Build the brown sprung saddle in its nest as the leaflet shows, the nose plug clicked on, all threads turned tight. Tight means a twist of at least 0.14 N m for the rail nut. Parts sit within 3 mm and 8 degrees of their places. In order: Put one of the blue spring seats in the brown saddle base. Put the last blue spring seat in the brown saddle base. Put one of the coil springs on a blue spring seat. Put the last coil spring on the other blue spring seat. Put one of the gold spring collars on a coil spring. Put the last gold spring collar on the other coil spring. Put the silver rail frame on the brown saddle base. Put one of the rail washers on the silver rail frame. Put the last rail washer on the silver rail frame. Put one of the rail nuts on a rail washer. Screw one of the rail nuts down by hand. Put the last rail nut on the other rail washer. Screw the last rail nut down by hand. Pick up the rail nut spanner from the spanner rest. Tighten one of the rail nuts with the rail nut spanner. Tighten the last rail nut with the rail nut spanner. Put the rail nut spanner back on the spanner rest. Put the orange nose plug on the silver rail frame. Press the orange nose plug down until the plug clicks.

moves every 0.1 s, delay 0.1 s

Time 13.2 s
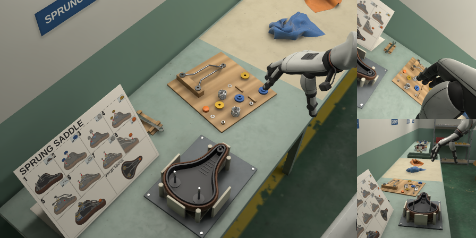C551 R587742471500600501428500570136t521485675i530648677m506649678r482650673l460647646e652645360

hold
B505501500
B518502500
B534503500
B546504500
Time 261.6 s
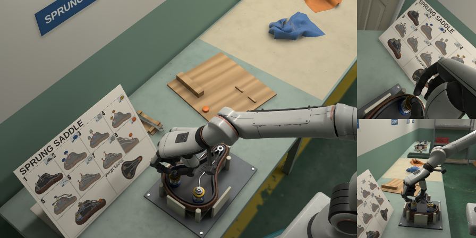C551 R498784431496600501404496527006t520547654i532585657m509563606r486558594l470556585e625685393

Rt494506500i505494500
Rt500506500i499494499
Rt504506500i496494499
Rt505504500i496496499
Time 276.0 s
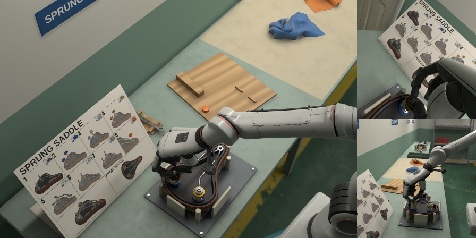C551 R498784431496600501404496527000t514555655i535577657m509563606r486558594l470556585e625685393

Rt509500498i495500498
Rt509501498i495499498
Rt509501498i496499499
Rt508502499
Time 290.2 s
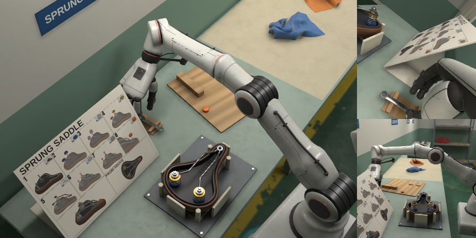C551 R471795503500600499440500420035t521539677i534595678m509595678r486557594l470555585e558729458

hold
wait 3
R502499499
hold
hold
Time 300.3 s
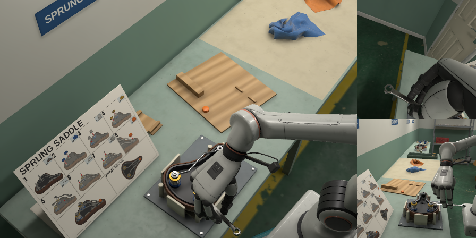C551 R530778393512599489416505446007t521550677i534578678m508580677r486561579l469560572e641689386

R504498505499498503500
R503498505
R503500506
R502501506
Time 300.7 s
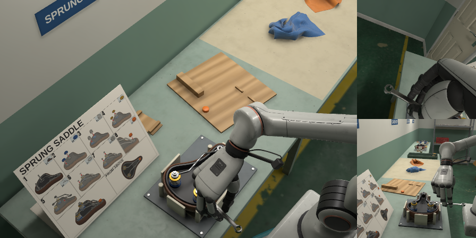C551 R531778395509599489417502445007t521550677i534578678m508580677r486561579l469560572e641689385

R501500506
R499499505
R498499504
R497499504
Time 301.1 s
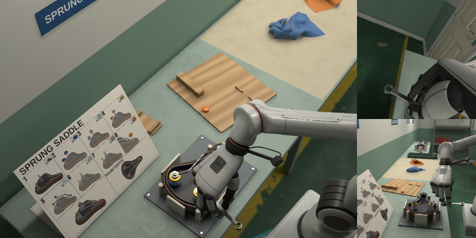C551 R530778397510599489417502445007t521550677i534578678m508580677r486561579l469560572e640689385

R496499504
R496499504
R497500504
R497500503
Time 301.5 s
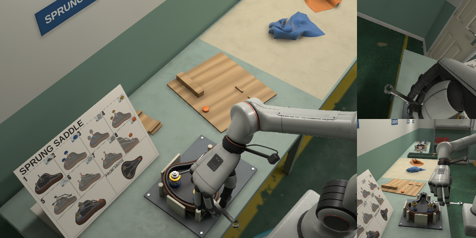C551 R529778399510599489417502445007t521550677i534578678m508580677r486561579l469560572e637688385

R497499503
R498499503
hold
hold
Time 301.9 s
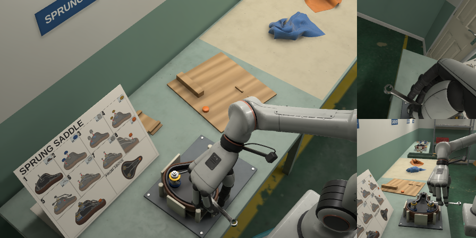C551 R528778400510599489417502445007t521550677i534578678m508580677r486561579l469560572e636688386

hold
R498499500500504500500
R495499498500508500500
R493499497500512500500
R492500497500515501500
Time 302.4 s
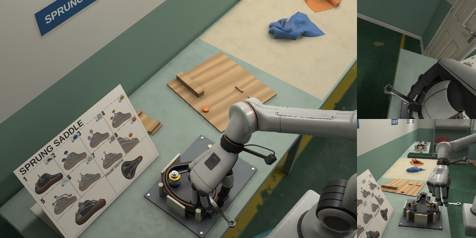C551 R526778399509599488412502452007t521550677i534578678m508580677r486561579l469560572e639688386

R491500496500516501500
R491499497501517501500m500487493
R491499498501517500500
R490499499501516500500
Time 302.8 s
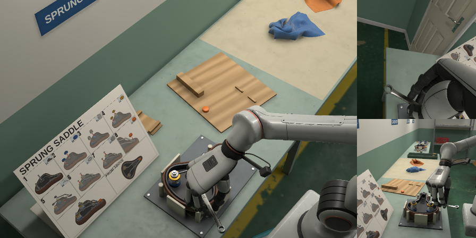C551 R522778397506599486403503475007t521550677i534578678m508580677r486561579l469560572e644690386

R490500500500516501500
R491500500500516501500
R491500501501516501500
R490499502501517501500
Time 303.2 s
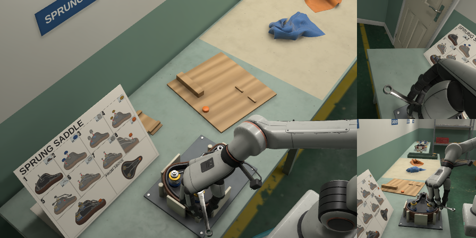C551 R517778396503599484400503499007t522550677i534578678m509580677r486561579l469560572e647691389

R490499503501517500500
R490499504501516500500
R490500504501516500500
R491500505501517501500
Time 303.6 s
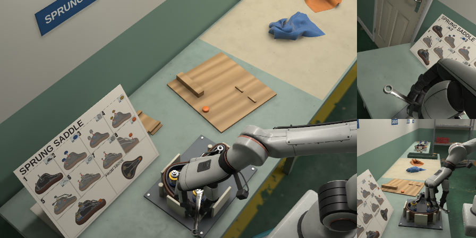C551 R513778396499599485403503524007t522550677i534578678m509580677r486561579l469560572e647691393

R491500505501517501500
R491499506501516500500
R491500507500516500500
R492500507500517500500
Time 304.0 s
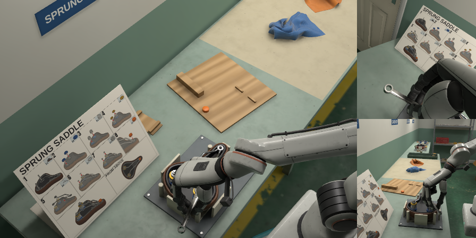C551 R509778398495599485410502544007t522550677i534578678m509580677r486561579l469560572e645690395

R492500508501517500500
R492499508501516500500
R493499509501517500500
R494499509501517500500
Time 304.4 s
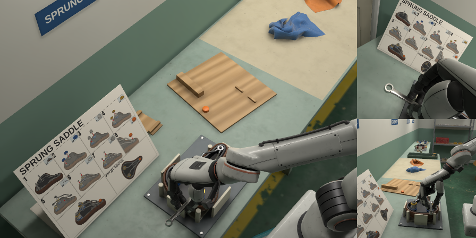C551 R504778400491599487426502568007t522550677i534578678m509579677r486561579l469560572e637688397

R494500509501516499500
R494500510500516499500
R495499510500516500500
R496499510501516500500
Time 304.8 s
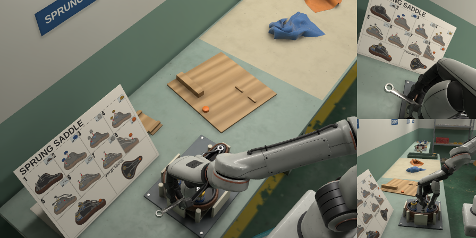C551 R501778404488599489446502584007t522550677i534578678m509579677r486561579l469560572e629686397

R497500509501513499500
R498500507500510499500
R500499505500506500500
hold
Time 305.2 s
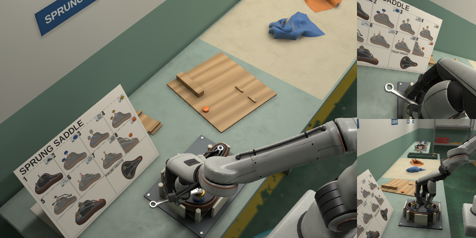C551 R499778407487599492461502592007t522550677i534578678m509579677r486561579l469560572e624685397

hold
Rt501529489i497486495
hold
R500500503500504500500
R499500506500508500500
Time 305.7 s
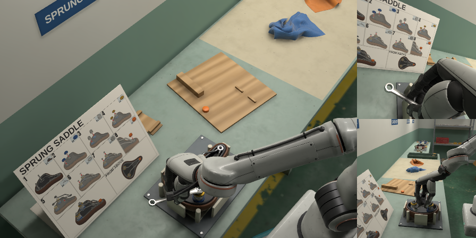C551 R499778407486599492463502593007t522550677i534578679m509579677r486561579l469560572e623685397

R499499509500512499500
R499499511500515499500
R499500512501517499500
R500500512501517500500
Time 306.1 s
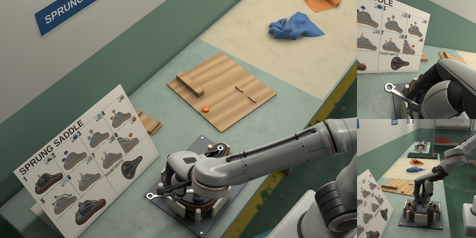C551 R498778411485599495480502598007t522550677i534578679m509579677r486561579l469560572e618685396

R500499511500517500500
R501499511500517499500
R501500510500514499500
R501500508500510500500
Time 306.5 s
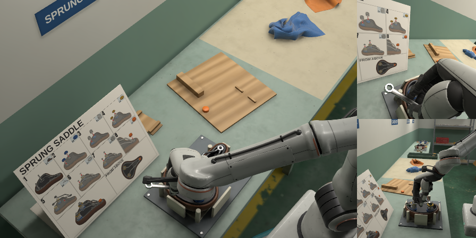C551 R497778416485599499508502600007t521550677i534578679m509579677r486561579l469560572e608685395

R502499505500506500500
hold
hold
R501499500500496499500
